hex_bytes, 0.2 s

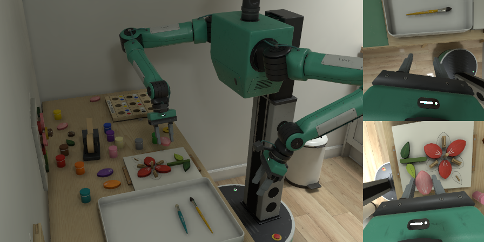R -63 839 1403, 13 94 -32, -92 0 -38, 45. L 261 814 1064, -42 91 -3, -6 0 100, 56. Base. Camera 936, 0 47 88, 100 -1 0

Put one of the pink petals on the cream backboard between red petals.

9D79658AF7FD7ED841AEA8008008008008008007E6800800800
